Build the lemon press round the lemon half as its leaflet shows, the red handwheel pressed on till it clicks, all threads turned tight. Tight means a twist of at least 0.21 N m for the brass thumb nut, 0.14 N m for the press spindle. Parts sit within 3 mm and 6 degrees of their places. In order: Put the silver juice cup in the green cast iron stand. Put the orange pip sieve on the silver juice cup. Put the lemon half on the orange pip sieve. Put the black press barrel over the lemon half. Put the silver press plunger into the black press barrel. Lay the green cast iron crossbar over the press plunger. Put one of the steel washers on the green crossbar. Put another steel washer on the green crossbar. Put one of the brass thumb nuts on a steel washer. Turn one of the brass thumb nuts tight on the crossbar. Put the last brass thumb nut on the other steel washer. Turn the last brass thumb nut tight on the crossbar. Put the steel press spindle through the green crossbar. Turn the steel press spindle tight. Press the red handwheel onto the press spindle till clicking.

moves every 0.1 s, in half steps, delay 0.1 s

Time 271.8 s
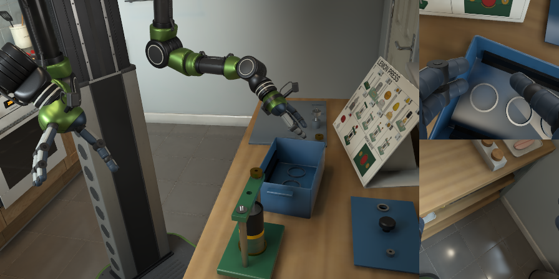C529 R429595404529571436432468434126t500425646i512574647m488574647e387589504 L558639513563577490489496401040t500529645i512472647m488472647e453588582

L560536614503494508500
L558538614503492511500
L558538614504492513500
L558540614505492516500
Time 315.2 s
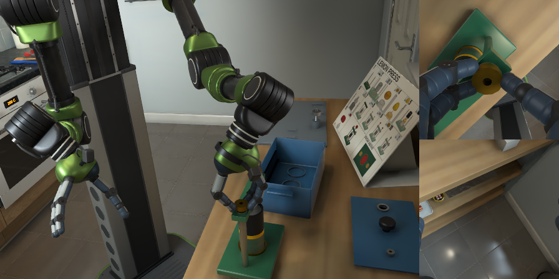C529 R429625404529571436432468434126t500425646i512574647m488574647e387619504 L505628412501600499402500479020t500519644i512482646m488483645e493580499

L499498502499458502500t500501500i500499500m500499500
L501498503500396500500t500502500i500498500m500498500
L501498503500372500500
L501498503500368500500
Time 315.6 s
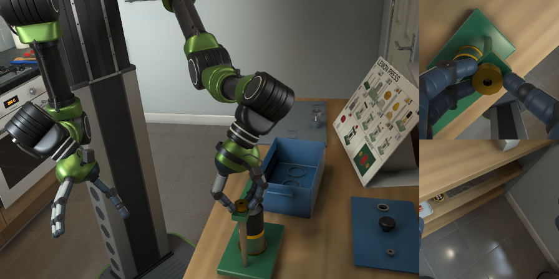C529 R429625404529571436432468434126t500425646i512574647m488574647e387619504 L506627412501600499409500458024t500522644i512480646m488480646e493581500

L499498502497368501500t500502501i500499501m500499501
L499498502497368501500i500499501m500498501
L499498502497382501500t500498500i500502500m500502500
L499498502498458499500t500487496i500510497m500510497
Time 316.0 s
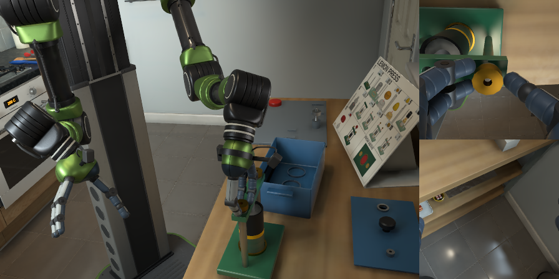C529 R429625404529571436432468434126t500425646i512574647m488574647e387619504 L506627412500600500468500405027t500523645i512479647m488479647e488592508

L498498504498544499500t500477490i500518493m500519493
L498498504500606500500t500477489i500519492m500520492
L500498504500626500500t500481491i500516494m500516494
L500496504500632500500t500480492i500517494m500517494
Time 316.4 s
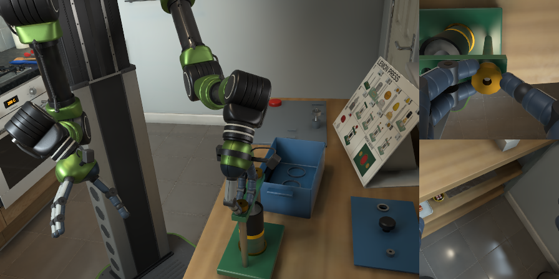C529 R429625404529571436432468434126t500425646i512574647m488574647e387619504 L505628412501600500447500415018t500518643i512482645m488482645e488592508

L500496504499634502500t500482493i500515495m500516495
L500496504499634502500t500486495i500512496m500513496
L500496504498618504500t500490497i500508498m500509498
L498496504499544502500t500496499i500503499m500503499
